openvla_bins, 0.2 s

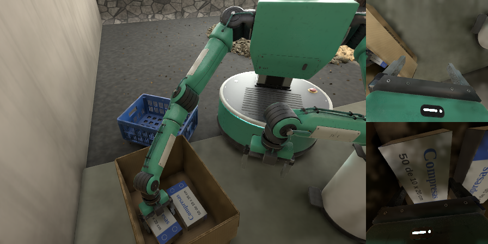R -92 403 793, 19 87 45, 80 -40 44, 110. L 263 154 633, 4 76 64, 94 19 -28, 110. Camera 857, -4 -76 -64

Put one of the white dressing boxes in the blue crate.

128 129 128 128 128 128 248 128 128 128 128 128 128 255
